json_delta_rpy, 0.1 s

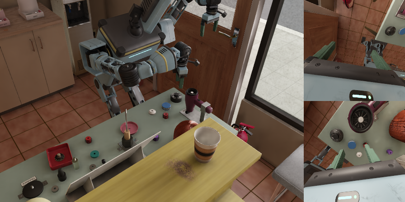R 467 49 1005, 0 0 -100, 87 -49 0, 61. L 327 425 1156, 0 0 -100, 0 -100 0, 110. Base. Camera 1335 -890 1900, -59 50 -63, 64 77 2

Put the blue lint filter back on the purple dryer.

{"right": {"position": {"x": -13.5, "y": -8.5, "z": -15.1}, "rotation": {"roll": -0.2, "pitch": -0.1, "yaw": 1.3}, "grip": 0.70}}
